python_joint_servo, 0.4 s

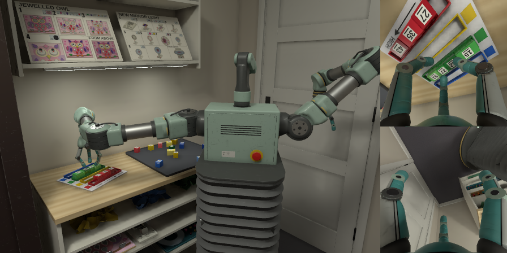R joints -9 133 10 121 -75 81 98, 347 -362 237, 0 0 -100, 0 100 0, 142, tips 0 -82 147, 71 41 147, -71 41 147. L joints 102 120 -92 84 -137 120 74, 90 737 74, 1 0 -100, -87 48 0, 44, tips 0 30 147, 26 -15 147, -26 -15 146. Torso joints 289. Base. Camera -1050 -6 584, 95 19 -25, 20 -98 -1
right.servo_j([-0.149, 2.325, 0.170, 2.116, -1.313, 1.408, 1.708])
right.gripper.move(0.142)
right.move_thumb(0.000, -0.082, 0.147)
right.move_index(0.071, 0.041, 0.147)
right.move_middle(-0.071, 0.041, 0.147)
left.servo_j([1.773, 2.102, -1.607, 1.465, -2.394, 2.086, 1.285])
left.gripper.move(0.044)
left.move_thumb(0.000, 0.030, 0.147)
left.move_index(0.026, -0.015, 0.147)
left.move_middle(-0.026, -0.015, 0.146)
torso.move(0.289)
base.move(0.000, 0.000, 0.000)

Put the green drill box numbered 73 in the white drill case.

right.servo_j([-0.148, 2.324, 0.169, 2.119, -1.315, 1.406, 1.711])
left.servo_j([1.807, 1.930, -1.682, 1.729, -2.344, 2.083, 1.268])
left.gripper.move(0.046)
left.move_thumb(0.000, 0.031, 0.147)
left.move_index(0.026, -0.016, 0.147)
left.move_middle(-0.027, -0.015, 0.146)
torso.move(0.290)
